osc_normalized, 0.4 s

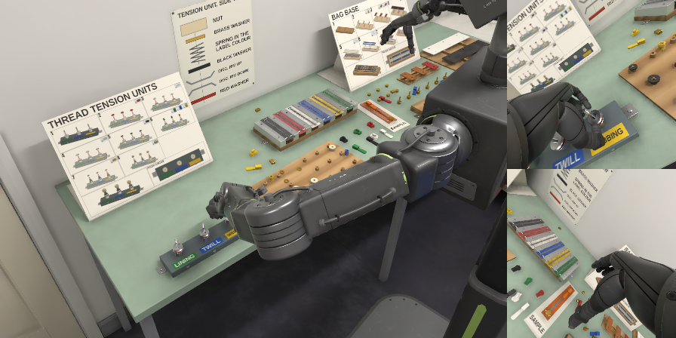R 442 -358 291, 0 0 -100, 100 0 0, 81, tips 13 -10 103, 18 89 104, 3 90 105, -11 90 102, -24 88 86. L 490 346 46, -2 -15 -99, -99 13 0, 17, tips 14 -18 91, 14 -60 92, 6 -37 59, -8 -34 52, -18 -34 46. Base. Camera -157 873 933, 54 -53 -65, -72 -69 -4

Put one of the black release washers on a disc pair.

[0.000, 0.000, 0.000, 0.000, 0.000, 0.000, -1.00, 0.000, 0.000, 0.000, 0.000, 0.000, 0.000, 0.000, 0.000, 0.000, 0.000, 0.000, 0.000, 0.000, 0.000, 0.000, -0.002, 0.002, 0.040, 0.000, 0.000, 0.000, 0.55, 0.000, 0.000, 0.000, 0.000, 0.000, 0.000, -0.006, 0.001, 0.012, 0.000, 0.001, 0.012, 0.005, 0.007, 0.023, 0.000, 0.000, 0.000]
